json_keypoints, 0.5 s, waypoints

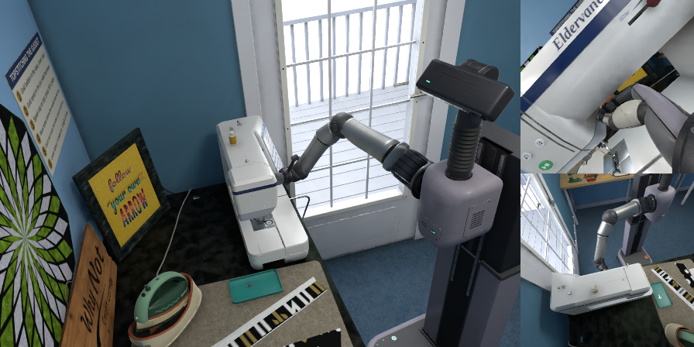R 449 -505 201, 69 72 12, 72 -69 0, 0, tips 12 35 104, 14 44 106, 5 37 58, -8 35 51. Base. Camera 837 703 1127, -26 -78 -57, -92 37 -10
{"arm": {"points": [366.7, -591.3, 186.1, 442.0, -498.4, 200.7, 456.4, -512.3, 200.8], "thumb": [12.4, 34.6, 104.2], "index": [14.4, 43.5, 105.5], "middle": [5.1, 36.5, 57.5], "ring": [-8.3, 34.9, 51.3]}, "base": [0.0, 0.0, 0.000]}

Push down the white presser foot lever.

{"arm": {"points": [377.3, -590.2, 167.4, 452.6, -497.4, 182.0, 467.1, -511.2, 182.1], "thumb": [12.7, 38.6, 102.8], "index": [14.4, 40.3, 104.5], "middle": [5.0, 36.6, 58.0], "ring": [-8.2, 34.7, 51.4]}}
